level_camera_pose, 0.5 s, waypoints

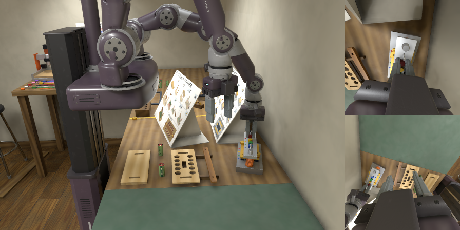R 132 327 767, 0 100 0, -89 0 -46, 55. L 312 527 1025, 0 100 -1, 97 0 -25, 15. Base. Camera 1488, -1 39 92, 100 3 0
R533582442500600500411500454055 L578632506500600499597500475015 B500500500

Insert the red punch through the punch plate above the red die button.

R533582442501600500411500454055 L578633506501600499597499475007 B500499500
